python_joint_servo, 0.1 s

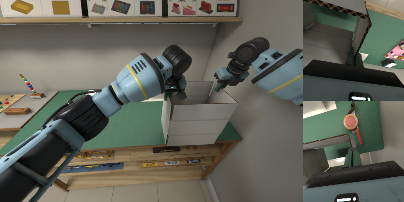R joints 95 50 -59 86 71 -96 -151, 587 -366 326, 33 0 -94, 1 -100 0, 3. L joints 98 -11 -64 63 52 -103 64, 549 -102 312, 34 0 -94, 0 100 -1, 3. Torso joints 489. Base. Camera 137 -6 624, 78 -4 -62, -6 -100 0
right.servo_j([1.652, 0.874, -1.024, 1.494, 1.239, -1.679, -2.639])
right.gripper.move(0.003)
left.servo_j([1.709, -0.196, -1.114, 1.097, 0.908, -1.792, 1.116])
left.gripper.move(0.003)
torso.move(0.489)
base.move(0.000, 0.000, 0.000)

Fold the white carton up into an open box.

right.servo_j([1.652, 0.871, -1.029, 1.481, 1.235, -1.679, -2.651])
right.gripper.move(0.000)
left.servo_j([1.718, -0.206, -1.120, 1.066, 0.934, -1.780, 1.111])
left.gripper.move(0.000)
